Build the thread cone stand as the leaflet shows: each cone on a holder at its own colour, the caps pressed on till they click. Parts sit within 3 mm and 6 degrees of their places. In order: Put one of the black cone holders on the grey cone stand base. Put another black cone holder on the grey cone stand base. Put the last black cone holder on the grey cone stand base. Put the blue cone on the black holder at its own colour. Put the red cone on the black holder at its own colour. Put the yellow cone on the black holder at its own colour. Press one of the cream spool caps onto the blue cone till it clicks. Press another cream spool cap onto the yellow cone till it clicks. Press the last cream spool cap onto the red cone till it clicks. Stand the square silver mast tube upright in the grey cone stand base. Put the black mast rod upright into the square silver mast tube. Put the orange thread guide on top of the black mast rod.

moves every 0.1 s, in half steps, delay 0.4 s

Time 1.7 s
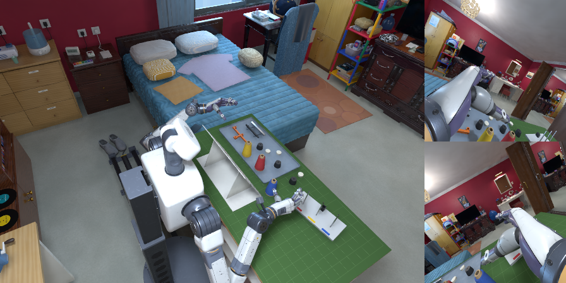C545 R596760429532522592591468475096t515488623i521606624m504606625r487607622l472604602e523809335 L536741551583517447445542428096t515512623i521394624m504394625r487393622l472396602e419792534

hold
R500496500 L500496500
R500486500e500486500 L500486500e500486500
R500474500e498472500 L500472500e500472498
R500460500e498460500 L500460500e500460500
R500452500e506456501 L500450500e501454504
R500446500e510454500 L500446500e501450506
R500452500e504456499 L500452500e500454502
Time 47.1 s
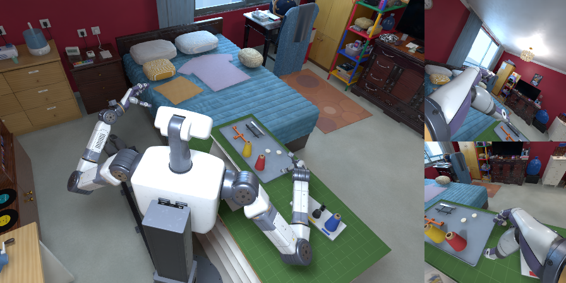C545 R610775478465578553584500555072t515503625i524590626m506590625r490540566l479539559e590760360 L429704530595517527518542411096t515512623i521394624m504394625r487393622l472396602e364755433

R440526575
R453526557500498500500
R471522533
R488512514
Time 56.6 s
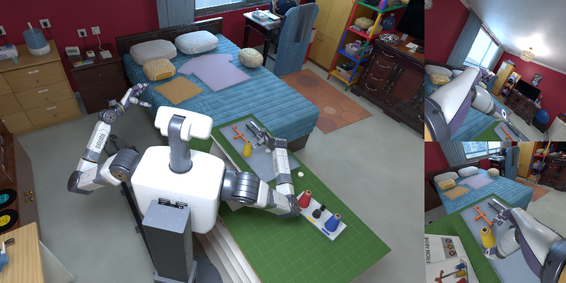C545 R573780528442577527542500591070t515504625i524589625m506589626r490540566l479539559e592763409 L429704530595517527518542411096t515512623i521394624m504394625r487393622l472396602e364755433

hold
hold
R500500502
R500510502t500504500i500495500m500495500
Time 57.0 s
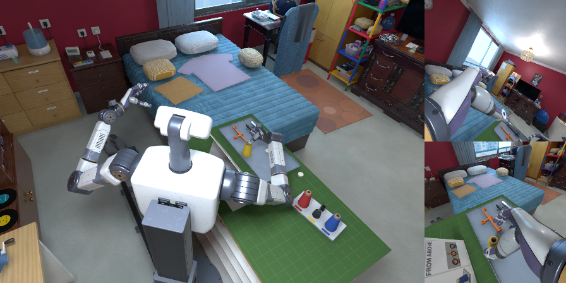C545 R568782537440577522535500594070t515504625i524589625m506589626r490540566l479539559e587761422 L429704530595517527518542411096t515512623i521394624m504394625r487393622l472396602e364755433

R500528500
R500546500t500504500i500495500m500495500
R500550500t500504500i500495500m500495500
R500546500t500504500i500495500m500495500
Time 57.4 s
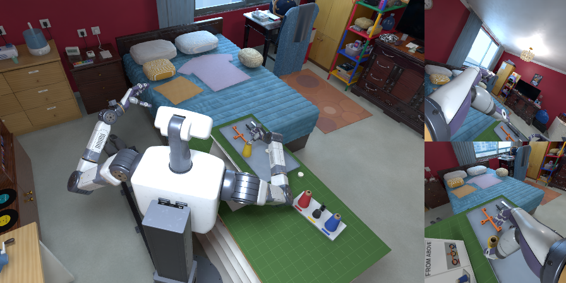C545 R569782537440577523536500593070t515504625i524589625m506589626r490540566l479539559e587761422 L429704530595517527518542411096t515512623i521394624m504394625r487393622l472396602e364755433

R500538500t500504500i500495500m500495500
R500526500t499504500i500495500m500495500
R500514500t499504500i500495500m500494500
R500508500t500504500i500495500m500494500
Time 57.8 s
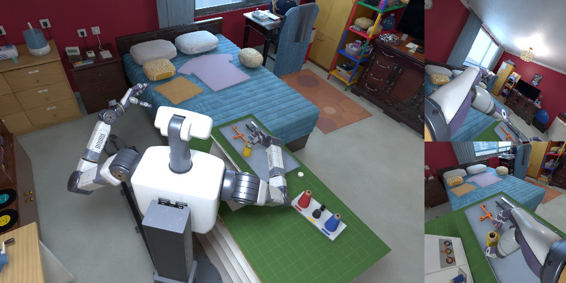C545 R569791537440577523536500593058t516509625i524582625m506582626r490540566l479539559e585763421 L429704530595517527518542411096t515512623i521394624m504394625r487393622l472396602e364755433

Rt500504500i500495500m500494500
Rt500504500i500495500m500494500
Rt500505500i500495500m500494500
Rt500500499i500495500m500499500
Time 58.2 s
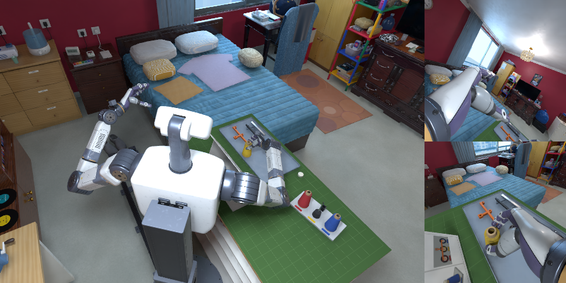C545 R569796537440577523536500593047t515514625i524576625m506575626r490540566l479539559e584764421 L429704530595517527518542411096t515512623i521394624m504394625r487393622l472396602e364755433

Ri500494500m500500499
Rt500505499i500498499m500496498
Rt501516498i499496498m500492497r500500498l500501498
Rt502524496i498492498m500489497r500500497l500500497
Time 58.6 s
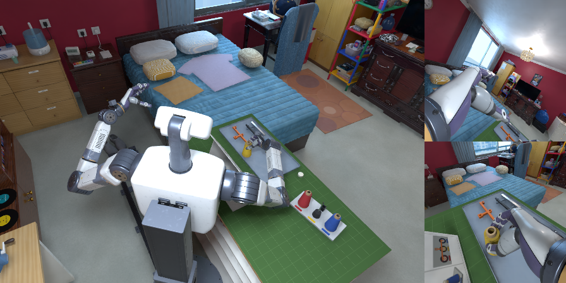C545 R569796537440577523536500593039t515517625i524570626m506570626r490540566l479539559e584764421 L429704530595517527518542411096t515512623i521394624m504394625r487393622l472396602e364755433

R501494496t502526494i498490497m499488496
R515472479i499489497r500500497l501500497
R533448458t502524495m499487496r500500497
R546434439l501501498
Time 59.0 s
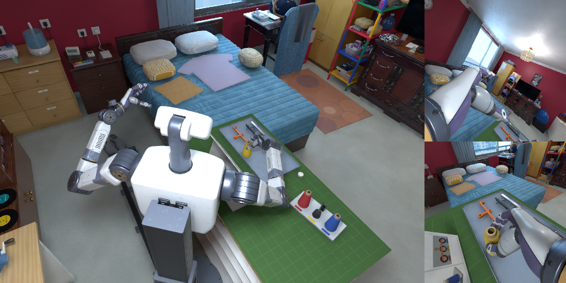C545 R569796537440577523536500593037t515517624i524569625m507569625r490540565l479539558e584764421 L429704530595517527518542411096t515512623i521394624m504394625r487393622l472396602e364755433

R553432430500496502500r500500497l500501498
R558436425
R560440421500494500500r500501497l500500498
R561448419500494500500
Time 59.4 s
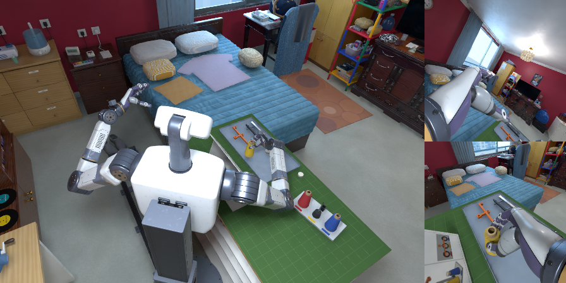C545 R573789531440577523536500593035t515519624i524568625m506569625r490540561l479539555e587763417 L429704531595517526518542411096t515512623i521394624m504394625r487393622l472396602e364755433

R565454416500494500500l500501498
R566462414500494502500r499501499
R568466411
R566470414498494500500
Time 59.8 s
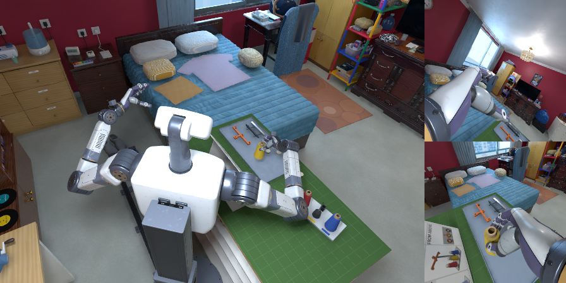C545 R585776515440577522533500594035t515518624i524568625m506569625r490540558l479540553e598758403 L429704530595517526518542411096t515512623i521394624m504394625r487393622l472396602e364755433

R566472412498494500500r500501499l500501499
R568474411500494500500
R570476411
R568476411500496500500
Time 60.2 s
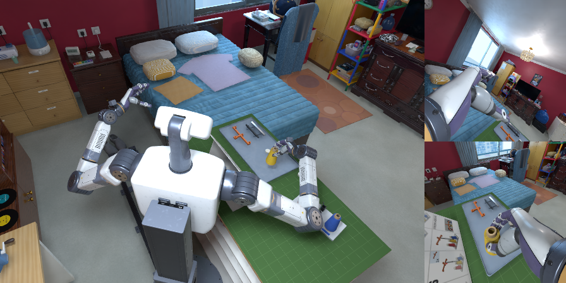C545 R598769497439577520531499595035t515518624i524568625m506569625r490541557l478541551e606750387 L429704530595517526518542411096t515512623i521394624m504394625r487393622l472396602e364755433

R568476411498494500500
R570476411498494502500
R570476411500494502500
R570478409500494500500
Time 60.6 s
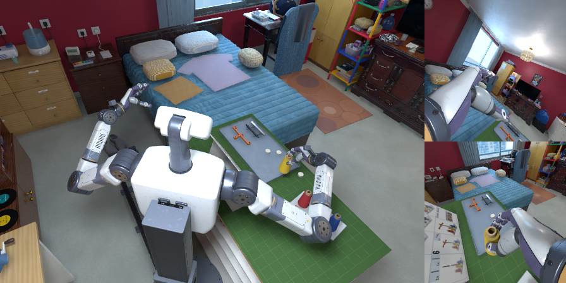C545 R612763479439577518528499596035t515518624i524568625m506569625r490542556l478542550e608744373 L429704530595517527518542411096t515512623i521394624m504394625r487393622l472396602e364755433

R570478409498494500500
R570482409498496500500
R568486409498496500500
R570496409498496500500
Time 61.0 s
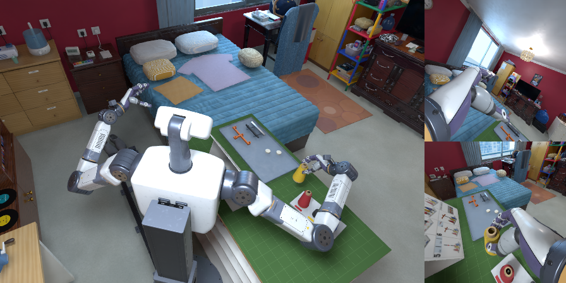C545 R626758460438577516524499597035t515518625i524568625m506569625r490542556l478542550e606743365 L429704530595517527518542411096t515512623i521394624m504394625r487393622l472396602e364755433

R565508416498496500500
R546526439
R528538463
R512530486t501524494m500487495r500501500
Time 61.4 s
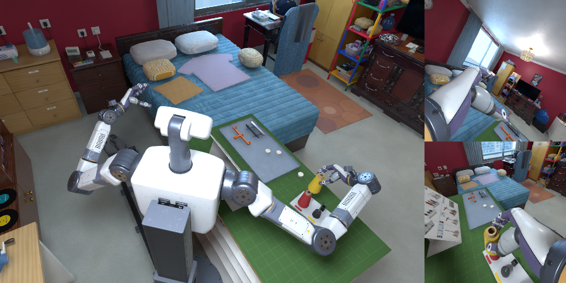C545 R640754441437577514521500598035t515518625i524568625m506569625r490542556l478542550e606740361 L429704530595517527518542411096t515512623i521394624m504394625r487393622l472396602e364755433

hold
R500502500500500500500
hold
hold
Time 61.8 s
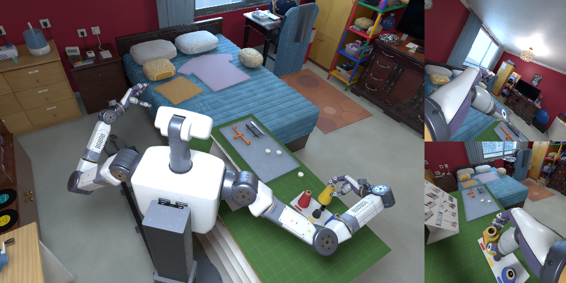C545 R649759430437577513520500598035t515518624i524568625m506569625r490542556l478542550e607738361 L429704530595517527518542411096t515512623i521394624m504394625r487393622l472396602e364755433

R500512502499500496500
R501526504499500492500
R499548504499500492500
R498566500e492516499
R500584500500500500500e490518504
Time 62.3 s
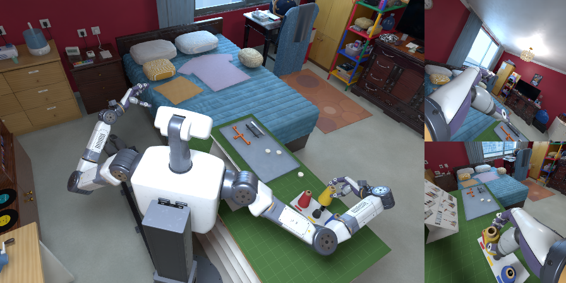C545 R649760430437577513519500598035t515518624i524568625m506569625r490543556l478542550e607739361 L429704530595517527518542411096t515512623i521394624m504394625r487393622l472396602e364755433

R502588500
R500586500
R500574500
R498560500
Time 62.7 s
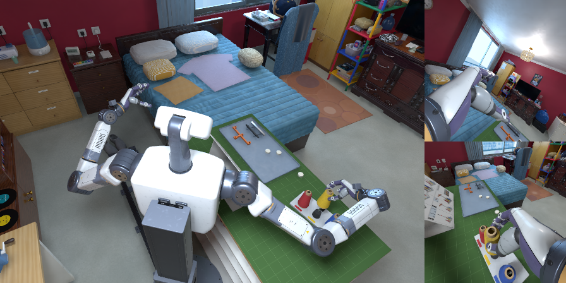C545 R649769430440579512519500598035t515518624i524568625m506569625r490543556l478542550e606741361 L429704530595517527518542411096t515512623i521394624m504394625r487393622l472396602e364755433

R500542500
R500530500
R500520498
R500510500
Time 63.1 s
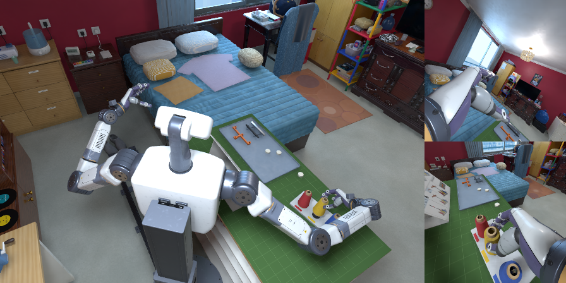C545 R649787430440579512519500598035t515518624i524568625m506569625r490543556l478542550e604746364 L429704530595517526517542411096t515512623i521394624m504394625r487393622l472396602e364755433

hold
hold
hold
Rt500518496i499492498m500490496
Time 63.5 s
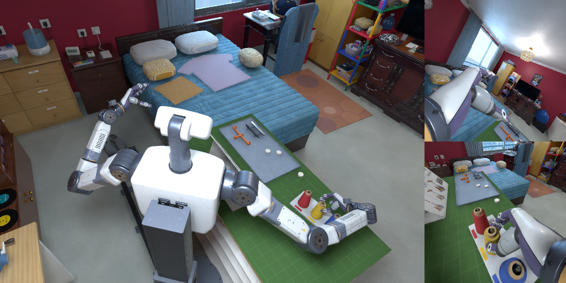C545 R649794430440579512519500598035t515518624i524568625m506569625r490543556l478542550e603748366 L429704530595517527518542411096t515512623i521394624m504394625r487393622l472396602e364755433

R500500500t500506499i499497500m500497499
Rt500499500i500501500m500501500
R500498500t500497500i500503500m500503500
R500496500t500495500i500505500m500505500
R500488500t500486500i500518500m500518500r500498503l500498504
R500462500t500490500i500515500m500516500r500497504l500499503
R500436500t500495500m500510500r500499505l501498506
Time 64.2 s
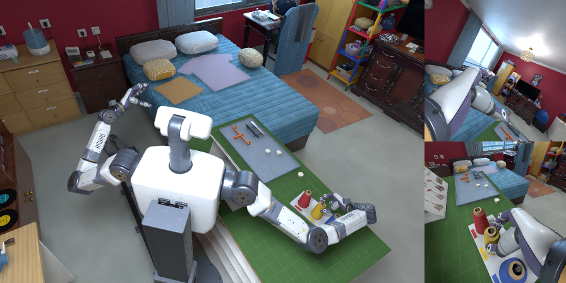C545 R649794430440579512519500598038t515516624i524569625m507570625r490543556l478542550e603748366 L429704530595517527518542411096t515512623i521394624m504394625r487393622l472396602e364755433

R500436500r500499503l501499502
R498454500l500500502
R500476500t500501500r500500502l500500502
Rr500500502
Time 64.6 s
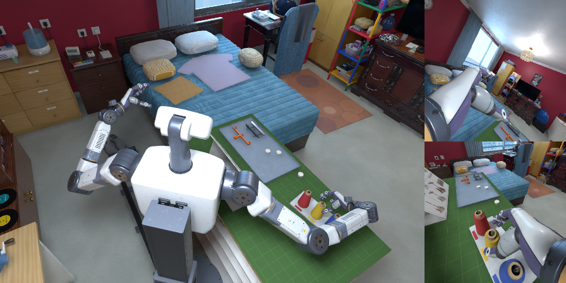C545 R649789430440579512519500598065t515505625i524585625m507586625r490541559l478541553e603747365 L429704530595517527518542411096t515512623i521394624m504394625r487393622l472396602e364755433

Rr500500502
Rr500500502l500500502
Rr500500502
Ri499501500m500499500
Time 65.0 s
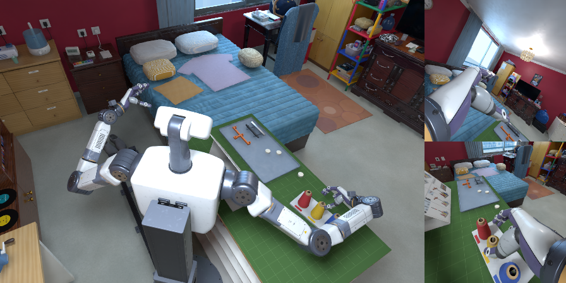C545 R649780430440579512519500598065t515506625i524586625m507587625r490540562l478540557e604745362 L429704530595517527518542411096t515512623i521394624m504394625r487393622l472396602e364755433

Rt500496500i498506501m499488496
Rt500489500i495513500m498466479
Rt500484499i494516499m499461461
Rt500485498i494512498m501472459r500500501l501499500
Ri496506498
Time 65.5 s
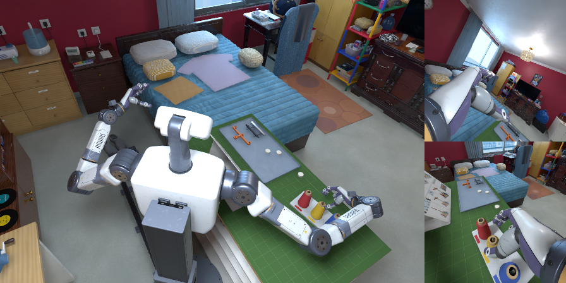C545 R649780430440579512519500598065t515507625i524587625m507586625r490540565l478540559e604745362 L429704530595517527518542411096t515512623i521394624m504394625r487393622l472396602e364755433

hold
Rm500499494
Rm500500495
hold
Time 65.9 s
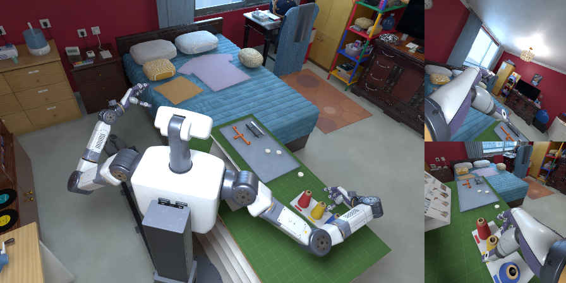C545 R649780430440579512519500598070t515490623i517605624m506544584r490540566l479539559e604745362 L429704530595517527518542411096t515512623i521394624m504394625r487393622l472396602e364755433

hold
R499498504t500502501i499500500
R497488531500506500500t500518501i499489500
R496480561500514500500t500517501e504500510
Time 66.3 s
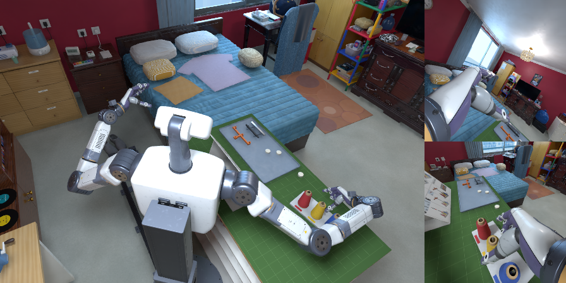C545 R649780430440579512519500598070t515488623i516601625m506543574r490540566l479539559e604745362 L429704530595517527518542411096t515512623i521394624m504394625r487393622l472396602e364755433

R492482587500534500500t500513500i500490499
R491490599500556500500t500511500i500490500
R489498603502568502500t500506500i500495500
R488500606504574501500t501514500i501488500m500500498r500500498l500501499
R488508606504574499500t500503500i500498500m500501500r499500500l500500501
